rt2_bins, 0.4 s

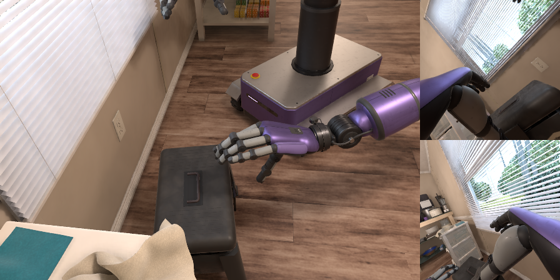R 618 -57 749, 41 79 -46, 91 -32 26, 168, tips 26 -18 216, 37 182 218, 7 183 219, -22 184 213, -49 181 180. L 784 386 413, 70 -27 -66, -56 37 -74, 168, tips 26 19 216, 37 -183 218, 7 -183 220, -22 -184 213, -49 -181 180. Camera 1264 979 1264, -38 -61 -69, -81 59 -8

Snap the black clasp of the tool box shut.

0 128 128 128 128 128 128 0 128 128 128 128 128 128 128 128 128 128 128 128 128 128 128 95 143 170 145 158 127 0 128 128 128 128 128 128 128 128 128 128 128 128 128 128 128
